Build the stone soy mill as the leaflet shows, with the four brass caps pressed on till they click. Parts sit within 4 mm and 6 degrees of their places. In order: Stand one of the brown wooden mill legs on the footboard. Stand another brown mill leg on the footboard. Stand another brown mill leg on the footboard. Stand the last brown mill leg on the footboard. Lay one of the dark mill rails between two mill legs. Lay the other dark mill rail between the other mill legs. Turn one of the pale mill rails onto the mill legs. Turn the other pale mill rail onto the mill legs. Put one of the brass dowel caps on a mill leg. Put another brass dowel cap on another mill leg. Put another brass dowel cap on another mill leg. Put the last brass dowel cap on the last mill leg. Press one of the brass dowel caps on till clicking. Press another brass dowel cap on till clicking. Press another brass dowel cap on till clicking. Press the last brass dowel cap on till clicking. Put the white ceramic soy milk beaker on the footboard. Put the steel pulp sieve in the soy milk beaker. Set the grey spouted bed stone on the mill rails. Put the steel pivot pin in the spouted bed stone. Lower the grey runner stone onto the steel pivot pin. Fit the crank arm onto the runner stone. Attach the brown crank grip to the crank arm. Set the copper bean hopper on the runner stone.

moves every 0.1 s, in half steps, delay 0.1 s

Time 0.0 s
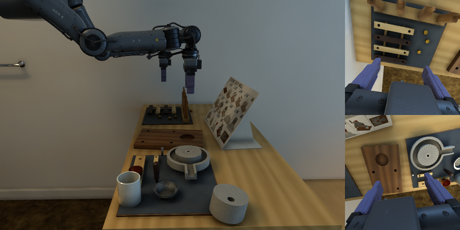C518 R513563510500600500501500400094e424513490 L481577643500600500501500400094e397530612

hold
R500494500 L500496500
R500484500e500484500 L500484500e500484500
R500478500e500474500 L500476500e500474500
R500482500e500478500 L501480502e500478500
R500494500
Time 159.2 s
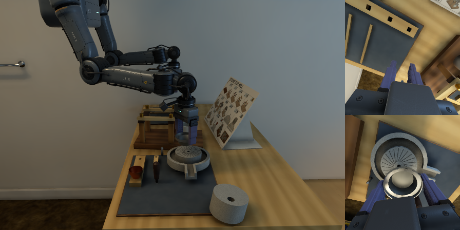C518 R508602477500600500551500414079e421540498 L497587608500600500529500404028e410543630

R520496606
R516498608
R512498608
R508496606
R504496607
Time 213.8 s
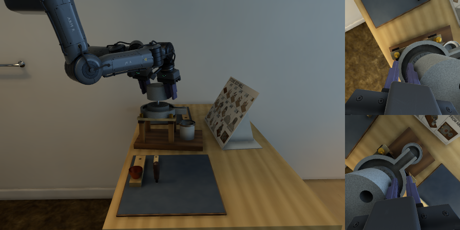C518 R494577533515597520581500441019e424531457 L464577555516597521581500442019e378529583

R485498517501494502500 L514500489501496502500
R485500517 L514500489
R485500517503494501500 L515502490500498500500
R485500517 L515502490
R486500516 L515502490
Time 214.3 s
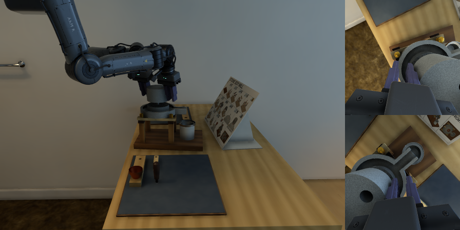C518 R494579533514597520582500443019e424531458 L463579555514597521582500443019e378529582

R486500516 L516502492
R484500515 L516502492
R485500517 L516502492
R486500516 L516502492
R486500516 L516502492
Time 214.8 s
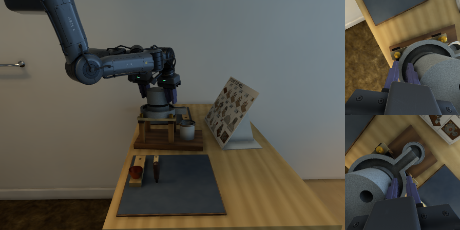C518 R494582533514597520582500443019e425531457 L463582555514597521582500443019e377530580

R485500514 L515502490
R485500514 L515502490
R485500517 L515502490
R485500517 L515502490
R484498515 L514500491
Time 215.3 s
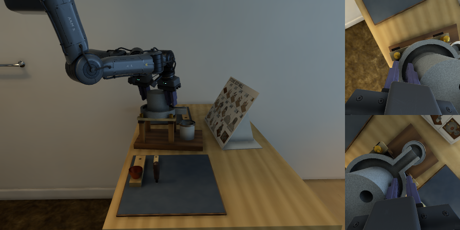C518 R494585533514597520582500443019e425531457 L463584555514597521583500444019e376530579

hold
hold
hold
R493500507501498502500 L505500497
R500500500499500503500 L497500502
R505500497 L492500505
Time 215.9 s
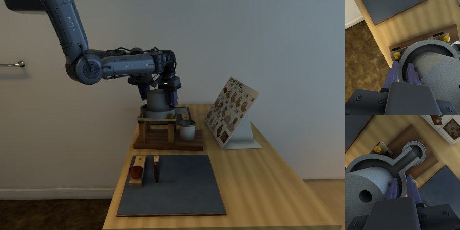C518 R495585533513597520582501443022e425531457 L463584555515597521582500443022e375530579

R508496495 L490496506
R508474495 L493474504
R505448497 L499448503
R501426494497498499500 L503426508500502500500
R500426486494494502516 L501420513502506499500
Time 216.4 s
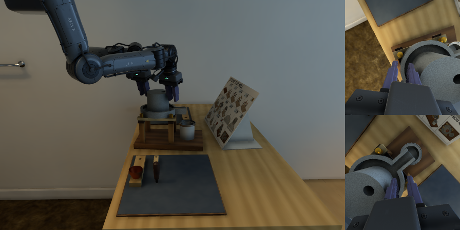C518 R496577532513597520582501443023e424531459 L462576556515597521582500443023e376529584

R503476460486488504500 L506462539504516495500
R504532438478480507500 L510516565506528494500
R498564426475478509500 L508546573506532494500
R496572427475478509500 L512554575506534491500
R489576431474476507500 L513556577506534491500
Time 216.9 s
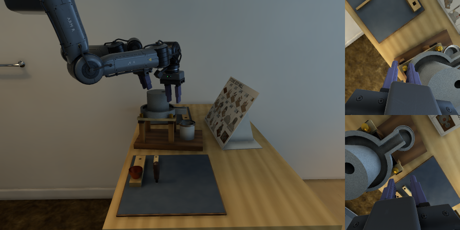C518 R496579518506600505590497457039e425531458 L464574570524595521568499427023e368529584

R482576434475476506500 L509558577507534493500
R475574438477476508500 L509558577509534492500
R469574439475476509500 L508558576508532490500
R462572444474476507500 L505548561505526492500
R459572446475478506500 L502534541504518495500
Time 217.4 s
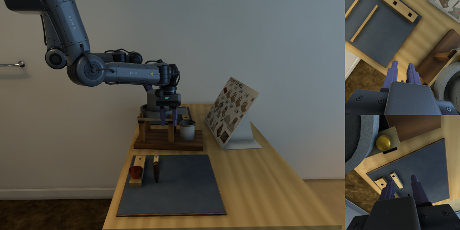C518 R490600500500598481598496480039e429531447 L467589591537591517542500409023e359533559

R455572448477478508500 L501518523503510498500
R454568453477478508500
R460554464481482507500
R471538473487488506500
R485520488494494502500
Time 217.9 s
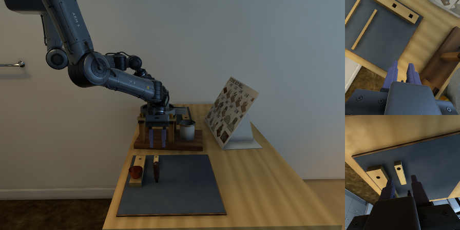C518 R478618487500592461600500500039e433531442 L467593595539591516536501407023e360533557

R495506496
R500500500500500500500
hold
hold
R500514500
R502530499
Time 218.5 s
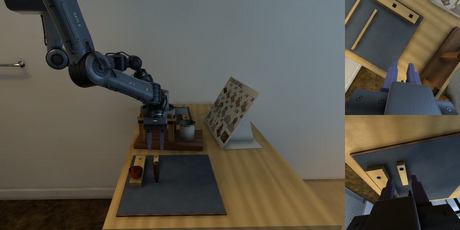C518 R477620486500591459600500502039e434530441 L467593595539591516536501407023e360533557

R502536499
R500534500
R498528501
R500522500
R500512500
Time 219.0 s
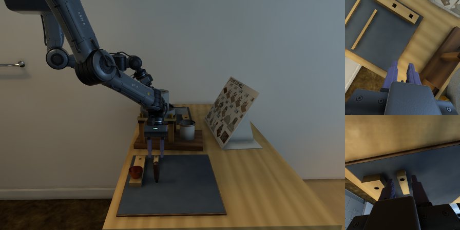C518 R477629486500591459600501502039e438529446 L467593595539591516536501407023e360533557

hold
hold
R500500500500500500462
hold
hold
hold
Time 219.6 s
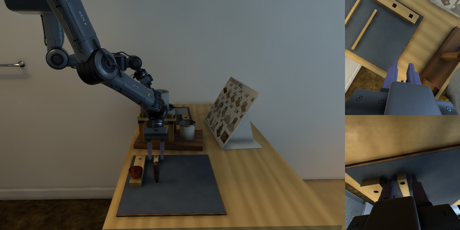C518 R477630486500591459600500502039e438529446 L467593595539591516536501407023e360533557

hold
hold
hold
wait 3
R497476502500498500500
R490452504502492499500
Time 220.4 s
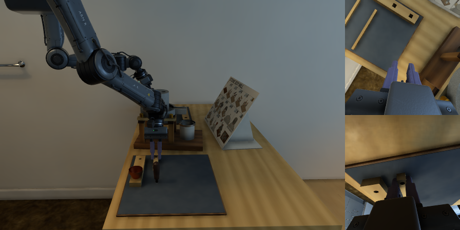C518 R477629486500591459600501502017e437529445 L467593595539591516536501407023e360533557

R478454507506482494500
R465464515508472490500
R456472521508468490500
R455476522508468490500
R455478522511468491500
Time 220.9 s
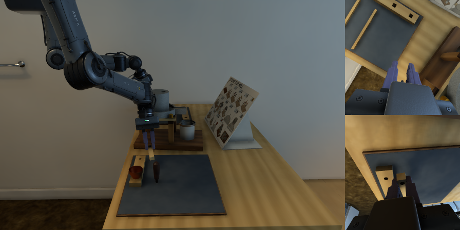C518 R470619489513593466598494521017e433530433 L467593595539591516536501407023e360533557

R454478524511466491500
R452474528509466492500
R449470532507468493500
R446468534506468494500
R444464538507466496500
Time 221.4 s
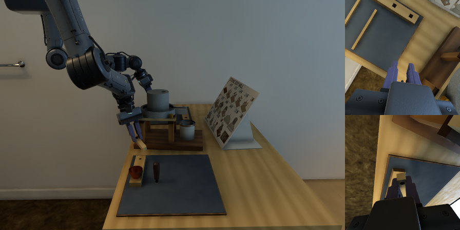C518 R457612497530593481585482549017e440527424 L467593595539591516536501407023e360533557

R441458542505464497500
R439454546503464498500
R440448555501466497500
R446444560497466499500
R461440565496466500500 L500500500
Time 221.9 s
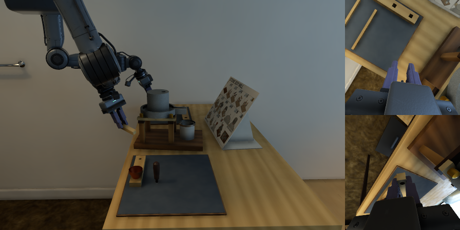C518 R440600509537593496563477574017e445525429 L467593595539591516536501407023e360533557

R475438565493466500500
R492436566489466498500
R505434568487466499500
R519434568485468498500
R531436568482470497500
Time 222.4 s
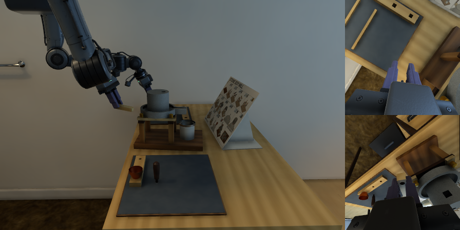C518 R435582527538593501536484592017e434530441 L467593595539591516536501407023e360533557

R536442567482472497500
R535454563483474499500
R529488546487480499500
R518524529492488498500
R507544512496494498500
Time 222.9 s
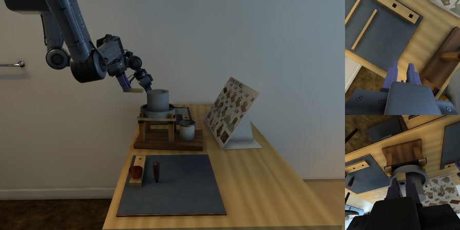C518 R443570544539592496511499599017e428530460 L467593595539591516536501407023e360533557

R502544503
R500528500
R499510498
hold
hold
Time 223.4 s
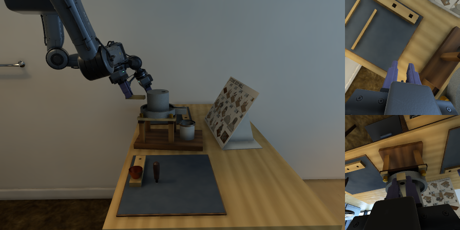C518 R444578545540591496509501600017e433528462 L467593595539591516536501407023e360533557

hold
R503500501
R506498498503498501500
R508496497
R510498496
R508498497500498500500
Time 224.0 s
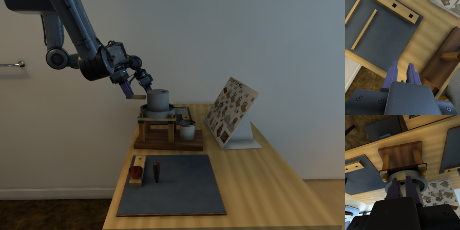C518 R445578545540592497508500600017e434528461 L467593595539591516536501407023e360533557

R506500498
R504500500
R504500500
R506500498
R506500498
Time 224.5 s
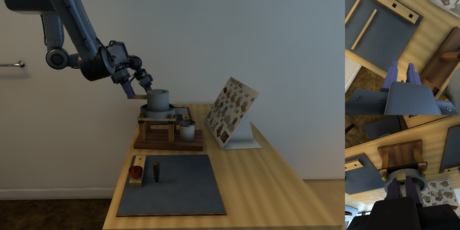C518 R447578545540592497507500600017e434528460 L467593595539591516536501407023e360533557

R507500500
R506500501
R507500500
R507500500
R507500500
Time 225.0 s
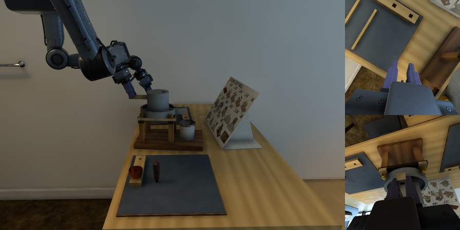C518 R449578545540592497507500600017e435528460 L467593595539591516536501407023e360533557

R509500499
R510500501
R510500501
R510500501
R512500500
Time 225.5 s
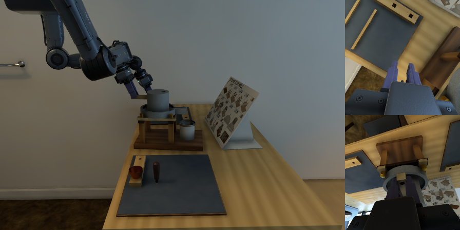C518 R451578544540592497507500600017e436528460 L467593595539591516536501407023e360533557

R513500501502502499500
R513500501
R512500500
R512500500500500500500
R510500501
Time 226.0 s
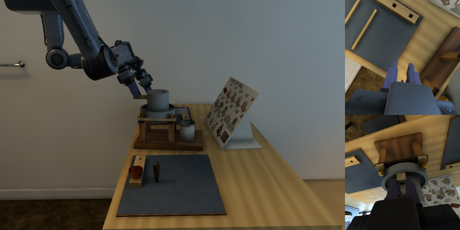C518 R454578544540592497508499600017e437528460 L467593595539591516536501407023e360533557

hold
R503500501500500500500
hold
hold
R502500499500500500512
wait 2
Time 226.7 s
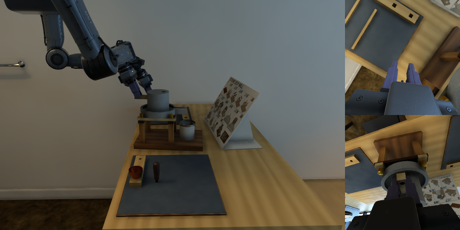C518 R455578544540592497509500600017e437528460 L467593595539591516536501407023e360533557

hold
hold
hold
R500486500
R500460496502504499500
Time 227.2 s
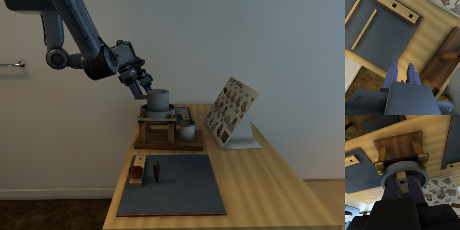C518 R455578544540592497509500600029e437528460 L467593595539591516536501407023e360533557

R498458482504512500514
R500480462508524502500
R503500448511532502500
R502512447511536502500
R500518448512536504500
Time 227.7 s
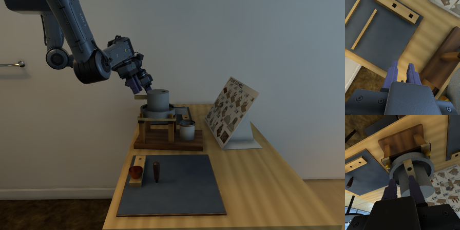C518 R456571537538592496525494597029e432530453 L467593595539591516536501407023e360533557

R500520448512534504500
R501520445511534502500
R500520448513536501500
R498520449513536501500
R500520448511534502500
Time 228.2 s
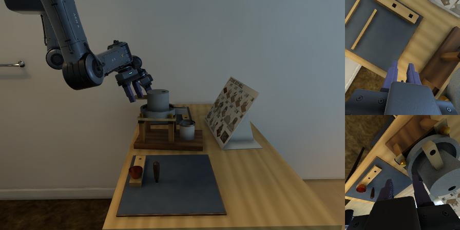C518 R456577522534594495556484581043e430531438 L467593595539591516536501407023e360533557

R500520448512534504500
R500520448514534503500
R502520447511534502500
R503520448511536502500
R504520450514536503500
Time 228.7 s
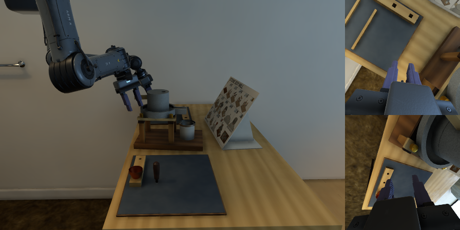C518 R456582508529595495580478556043e428530422 L467593595539591516536500407023e360533557

R506520449512534504500
R508520450511534502500
R509520451513534501500
R514520451513534501500
R515520453512534504500
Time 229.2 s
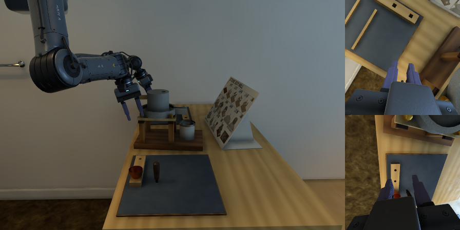C518 R458588494526597498594476523043e423526408 L467593595539591516536501407023e360533557

R516520454512536504500
R518520453513536501500
R523518455513534501500
R524518456511534502500
R523520457511534502500
